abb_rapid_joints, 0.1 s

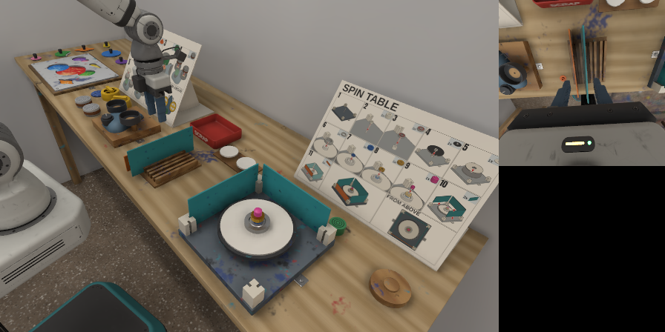R joints 12 5 125 0 50 -1, 429 -82 1020, -1 0 -100, -20 -98 0, 44. Torso joints 490. Base. Camera -61 -725 1443, 66 44 -61, 58 -81 4
MoveAbsJ [12.3,5.3,125.3,-0.3,49.9,-0.8], vmax, fine, tool0;
g_MoveTo 44.1;
Set_torso [490.2];
Set_base [0.0,0.0,0.0];

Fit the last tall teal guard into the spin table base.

MoveAbsJ [12.7,6.1,125.8,-0.3,48.5,-1.1], vmax, fine, tool0;
g_MoveTo 22.1;
Set_base [0.1,0.0,0.0];
